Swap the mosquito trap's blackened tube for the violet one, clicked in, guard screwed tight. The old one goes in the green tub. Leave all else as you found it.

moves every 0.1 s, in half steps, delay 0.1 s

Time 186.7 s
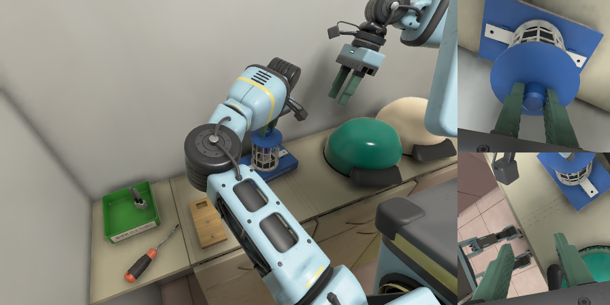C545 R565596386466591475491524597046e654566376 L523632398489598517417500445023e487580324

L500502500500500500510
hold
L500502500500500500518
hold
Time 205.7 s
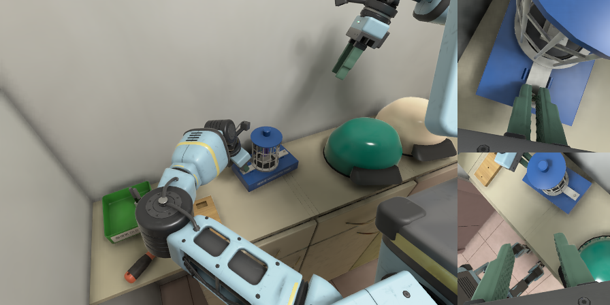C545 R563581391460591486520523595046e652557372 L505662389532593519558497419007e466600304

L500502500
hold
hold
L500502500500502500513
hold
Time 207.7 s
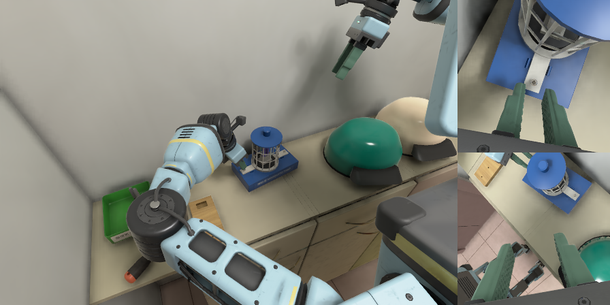C545 R563581391460591486520523595046e652557372 L502655387532593519558497419020e464597302

B497506518
B494511536
B491515551
B489518559
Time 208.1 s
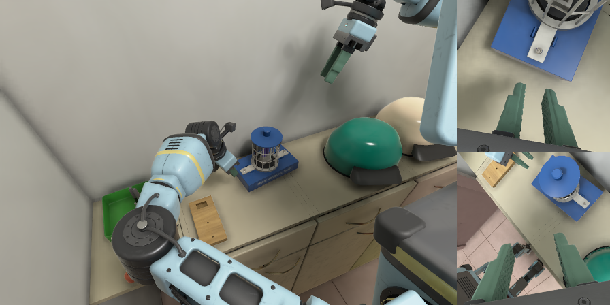C545 R552581386461591483513524596046e645557373 L491656377530593521564497423020e460597292

B489518559
B490516551
B493511537
B497505518
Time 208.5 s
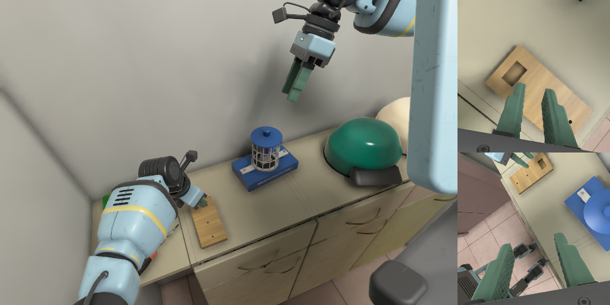C545 R525580367466591477495523597046e617557372 L468655348527593527577497436020e452597256

hold
hold
hold
hold
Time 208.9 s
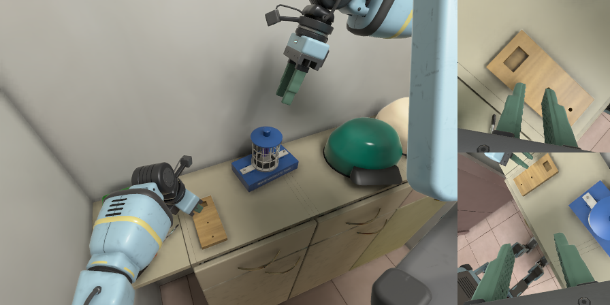C545 R526581368465591476495523597046e616557372 L468656348526593527577497436020e452597256

hold
hold
hold
L494500497494486497519
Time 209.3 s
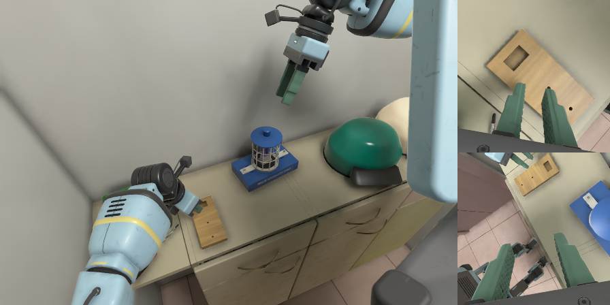C545 R525581367465591476495523597046e616557372 L467655348526593527577497436020e452597256

L488500490487468492500
L479502482476444488500
L471502477468424485500
L468502474464414484500e502482502
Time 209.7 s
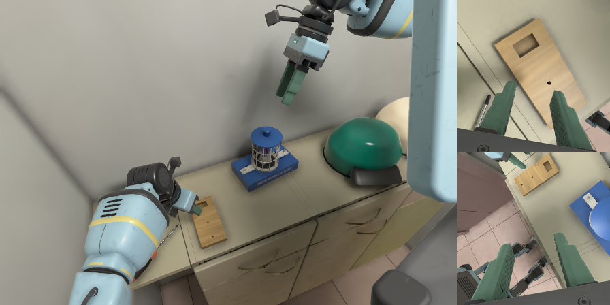C545 R525581367465591476495523597046e616557372 L464656345525594522592484465039e452596255

L466502472462410485500e502480502
L468500474464408488500e501484504
L468502474465408490500e501488504
L468498474464408494500e503486505
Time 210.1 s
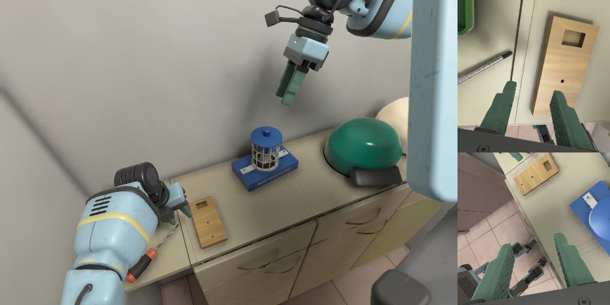C545 R525581367465591476495523597046e616557372 L456656338523597511585474545039e452592256

L466502472464408496500e503486507
L468504472466408498500e503488507
L466500474467406501500e503488509
L466498476469406505500
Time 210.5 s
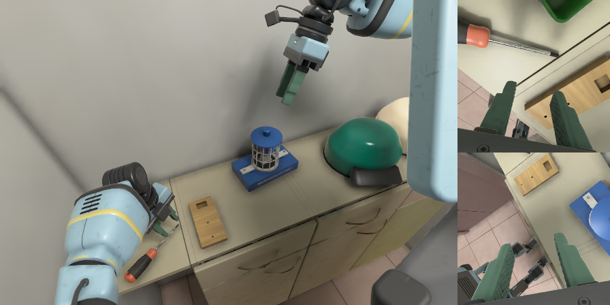C545 R525580367465591476495523597046e616557372 L448656332521598501533492594039e453589257

L468504472467408505500
L468500474468408507500
L468502474470408511500e504488511
L470508475471414513500e506488511
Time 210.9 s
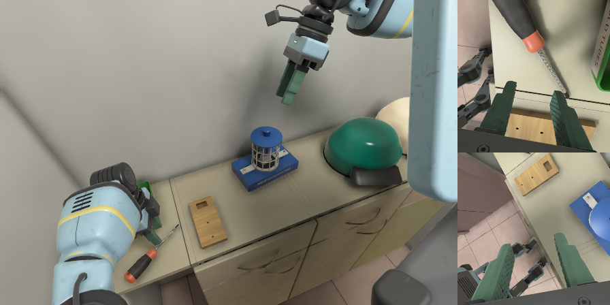C545 R525581367465591476495523597046e616557372 L442657327519598492472513595039e454589258

L473516477476426512500
L478528484482440511500
L484538487484454510500
L488522490489468506500
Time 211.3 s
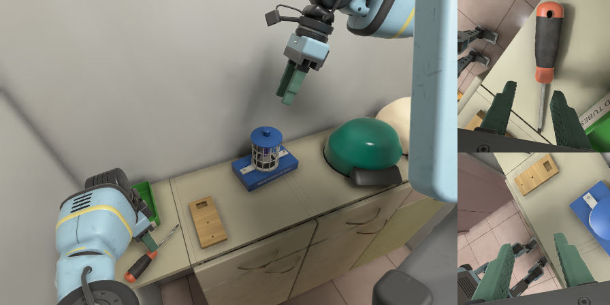C545 R525581367465591476495523597046e616557372 L436662322517597483425523561039e455590261

L493502495495482503500
L498498498498492502500
hold
hold
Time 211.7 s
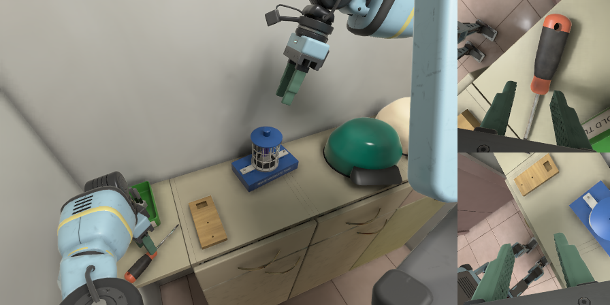C545 R525581367465591476495523597046e616557372 L435663321517597482419524554039e455590262

hold
L500508500
L500520500
L500530502
L500532502
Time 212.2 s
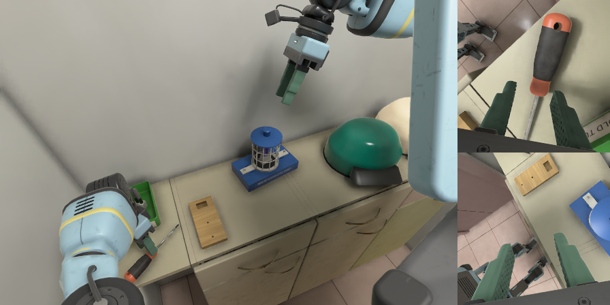C545 R525581367465591476495523597046e616557372 L435666321517597482419524554039e455592263

L500532500
L500528498
L500518500e501502504
L498512500
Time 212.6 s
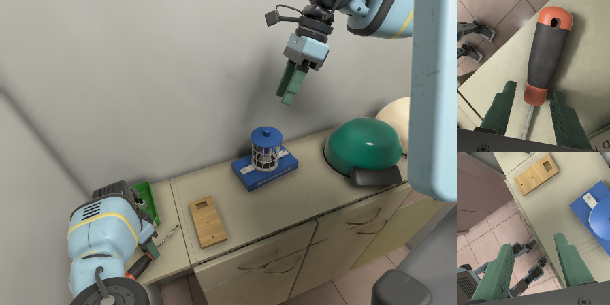C545 R525581367465591476495523597046e616557372 L435672322517597482419524554039e455595264

hold
hold
hold
L500500500500500500461
hold
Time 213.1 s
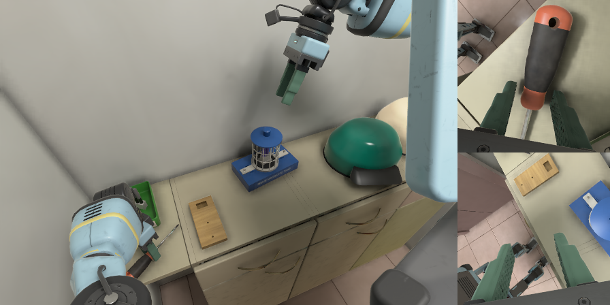C545 R525581367465591476495523597046e616557372 L435673322517597482419524554039e455595264

hold
hold
L500500500
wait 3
R492516499500492500500 L498486502
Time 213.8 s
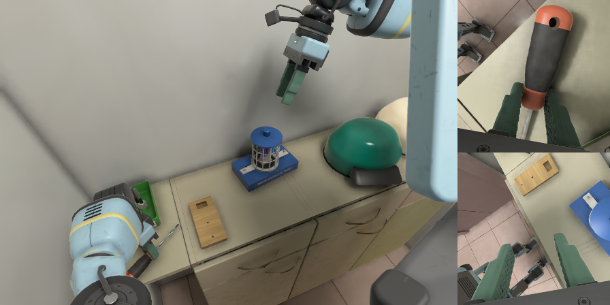C545 R525581367465591476495523597046e616557372 L435673322517597482419524554025e455595264

R484534499500482500500 L497468506
R472560499500468500500 L498448514502504498500
R464578498502458500500 L503436519505514495500
R466578498500460500500 L524440524511532486500
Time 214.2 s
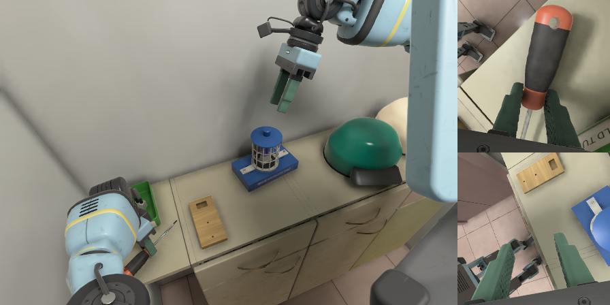C545 R522588367469591472481523595046e611562373 L435667323517597483420524555025e455592264

R472562497500468500500 L550452531518550477500
R484536497500480500500 L569466534525564470500e502494498
R494516499500492500500 L579470536532572467500e502496498
L583472536538574470500
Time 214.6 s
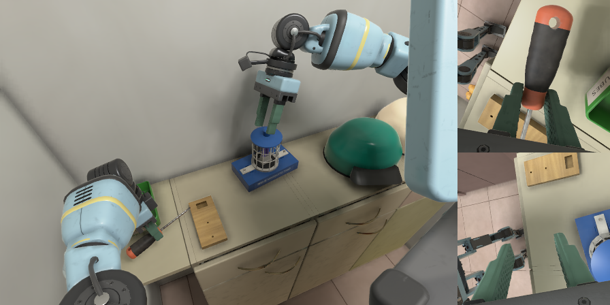C545 R515601366478591464458524587046e602570373 L446655330529595489455524586025e456589264

R500502502 L583476536541572470500
L581476538545572471500
L577472537549570476500
L574472533550568478500e500514502
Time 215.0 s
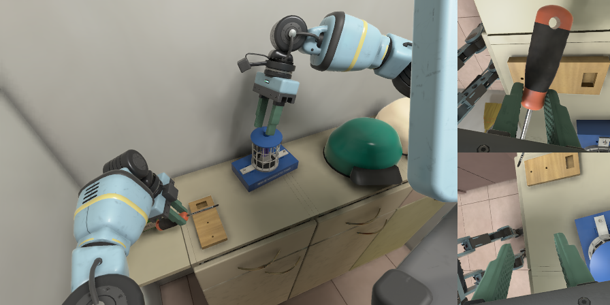C545 R515602367478591464458524587046e601571373 L462650338544590498505500600025e456592264

L570472530554568479500e500516500
L564472527558566479500e498520498
L561472524560562482500
L555470523563560484500
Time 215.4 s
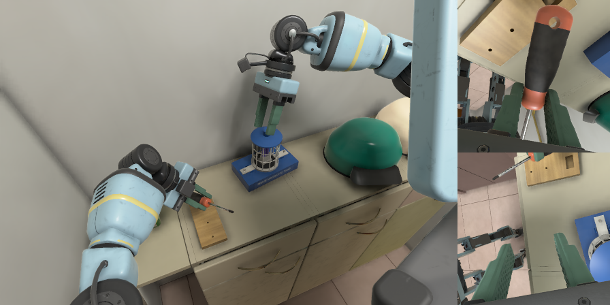C545 R515602367478591464458524588046e601571373 L478644345559581507550458576025e455596264

L553470521567558487500
L550470518569554489500
L550470518573552490500
L550470518574550492500e501530496
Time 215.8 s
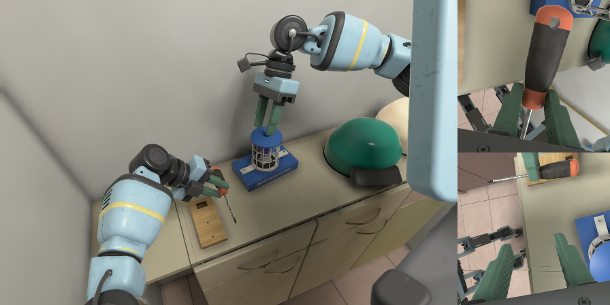C545 R515602367478591465458524588046e601571373 L491637350573567517566425510025e455604263

L550470518576546495500e502528498
L550470518580542497500e504534499
L550468518582540497500e508538501
L546472518577534499500e510538504
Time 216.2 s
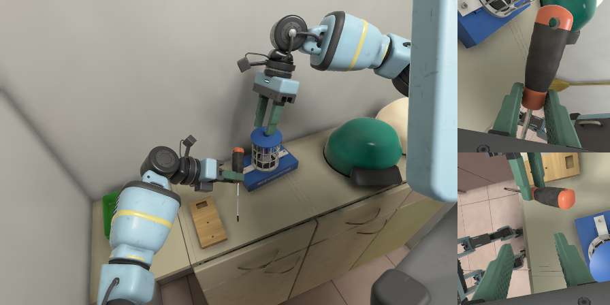C545 R515602367478591465458524588046e601571373 L502630354582551526556437446025e456611263

L542474517573528500500e509538506
L533480512555520501500e507530505
L521486506535512500500e506518503
L508490503518506499500
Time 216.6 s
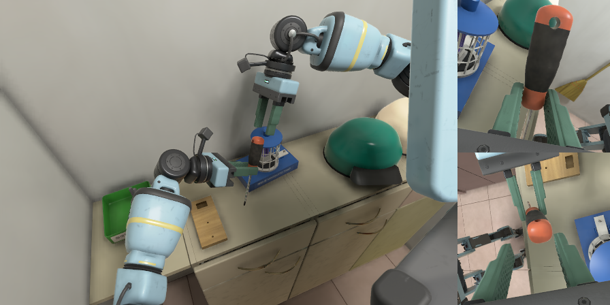C545 R515602367478591464458524588046e601571373 L510625357587538531543471414025e458618264

L502498500
hold
hold
hold
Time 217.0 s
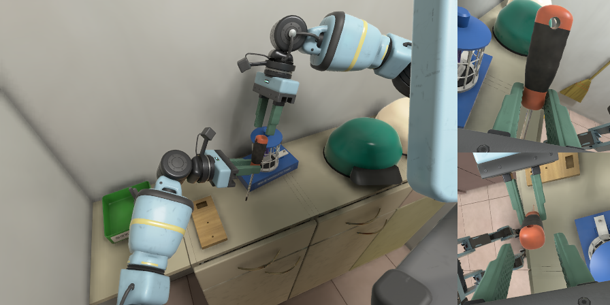C545 R515602367478591464458524588046e601571373 L511624357588536531541476412025e458618264

hold
hold
R502498498
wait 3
R497516495
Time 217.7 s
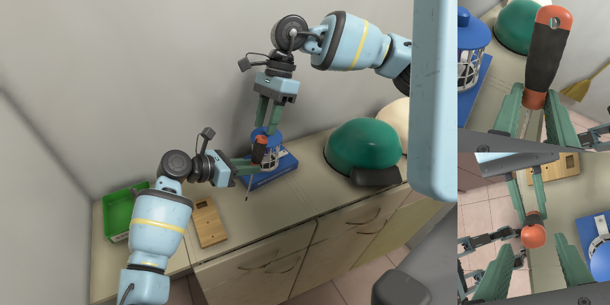C545 R516602366478591465458524588046e602570373 L511624357588536531541476412025e458618264

R492532488
R489544482
R486550477
R486554477
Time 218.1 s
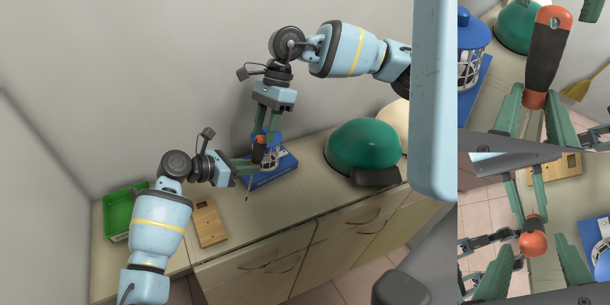C545 R514607364478591465458524588046e601573374 L511624357588536531541476412025e458618264

R487550480
R490538486
R493522491e498504500
R497510495
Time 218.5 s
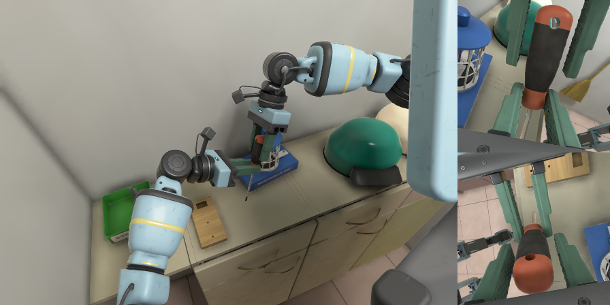C545 R511618360478591465458524588046e600578374 L511624357588536531541476412025e458618264

hold
hold
R500500500500500500460
R500500500500500500460
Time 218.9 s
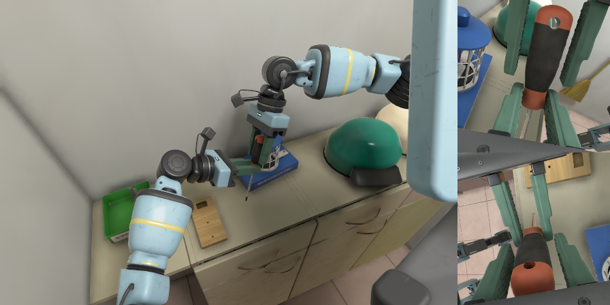C545 R511619359478591465458524588045e600578374 L511624357588536531541476412025e458618264

R500500500500500500462
hold
L500500500500500500519
hold
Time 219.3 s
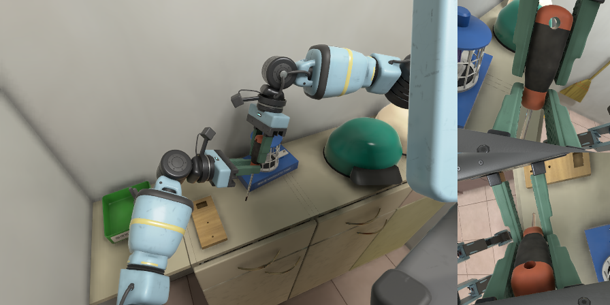C545 R511619359478591465458524588031e600578374 L511624357588536531541476412032e458618264

hold
R500498498
hold
hold
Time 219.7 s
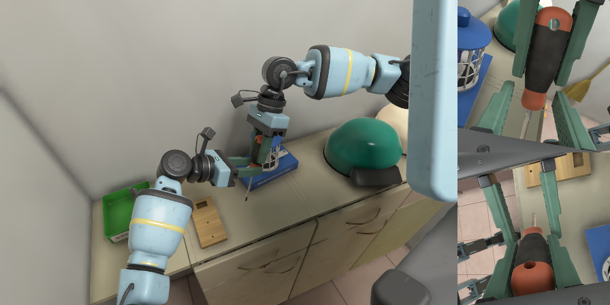C545 R511620359478591465458524588031e600578374 L511624357588536531541476412044e458618264

hold
L492498497
L483492493
L471486491500498500500
R500498502502498502500 L467484492500496500500
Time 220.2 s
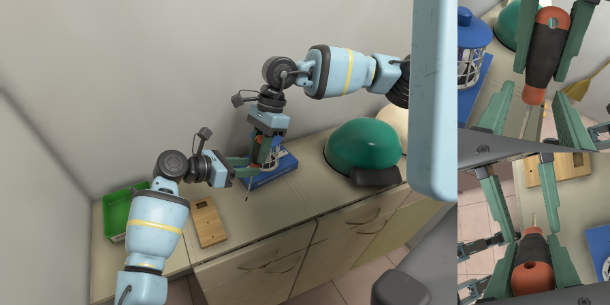C545 R511619359478591465458524588031e600578374 L507623356588536532542476412044e457617262

R499500506506488503500 L476490498500494500500
R498500512513474506500 L489494504500492500500
R494500523524448512500
R492500535534426516500
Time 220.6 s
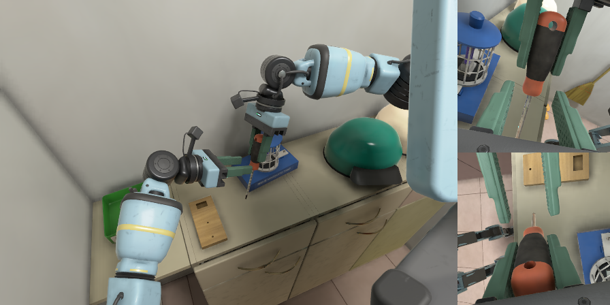C545 R510619362480593470438512578031e598578373 L504621356586536536546476414044e456617261

R491502541538414516500
R491502541538410515500
R491500539537410510500
R491500541536408506500
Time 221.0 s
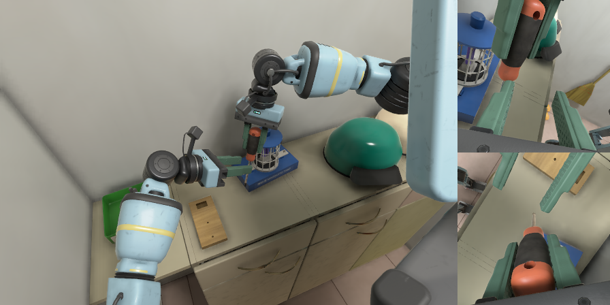C545 R508620371486598485403490522031e591578370 L504621356586536536546476414044e456617261

R491500541532406501500e466490474
R491500541531406497500
R492504537527412494500
R492514533523420494500
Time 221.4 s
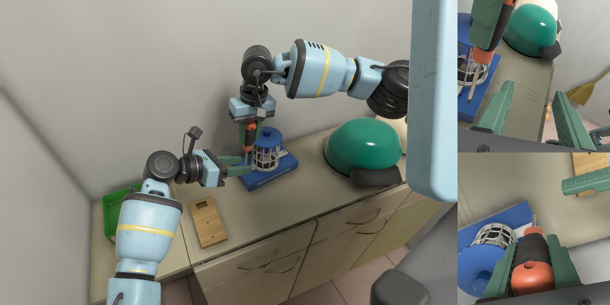C545 R506620380494600500412495452031e584577364 L504621356586536536546476414044e456617261

R493528529519434493500
R494534523515448492500
R496522513509464495500
R499504508505478497500
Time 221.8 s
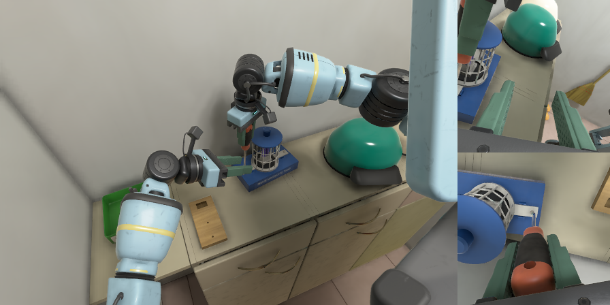C545 R505626385498600509439505421031e581580362 L504621356586536536546476414044e456617261

hold
R500498500
hold
hold
R500506498
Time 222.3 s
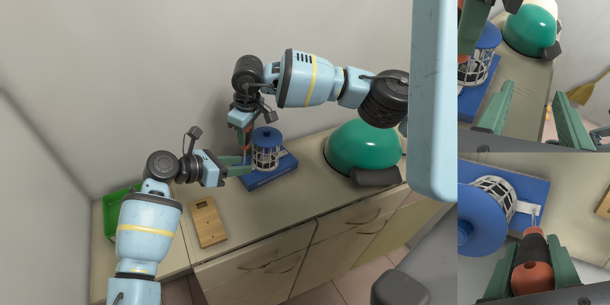C545 R505626386498600509442507419031e580580361 L504621356586536536546476414044e456617261

R500512498
R500514500
R500512500
R502510498
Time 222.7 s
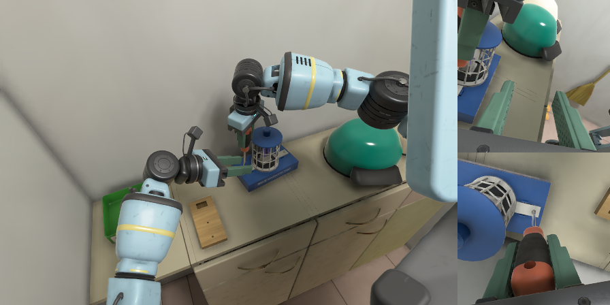C545 R505629385498600509442507419031e580581362 L504621356586536536546476414044e456617261

R502508498500508502500
R500506498497546504500
R500506500497588508500
R500506500495608507500
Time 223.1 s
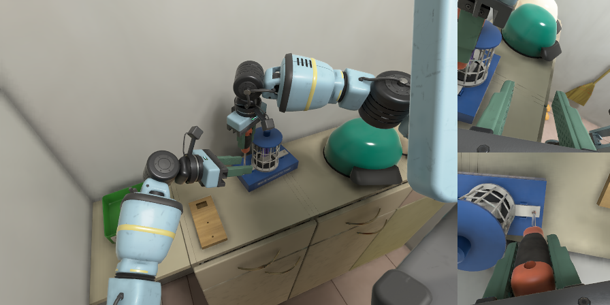C545 R505629385498599510418504443031e581581363 L504621356586536536546476414044e456617261

R500506500494614509500
R500506498494614509500
R500506498494614509500
R500506500494614509500
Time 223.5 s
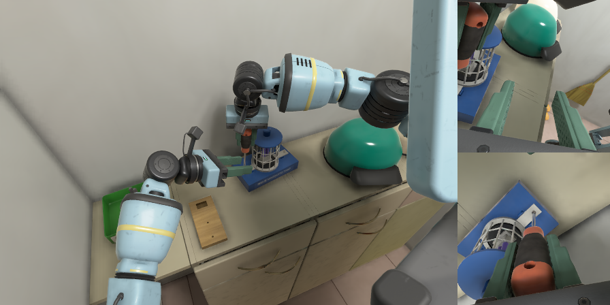C545 R505629385498599510403495525031e581581362 L504621356586536536546476414044e456617261

R500506498494612509500
R500506498494612509500e500492498
R498506498494614509500
R498506498494614509500
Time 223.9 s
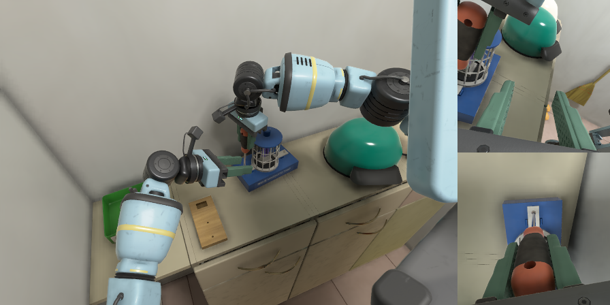C545 R505629385498599510455490589031e581579362 L504621356586536536546476414044e456617261

R498506498494614509500
R498506500494614509500
R498506500494614509500
R500506500496612510500
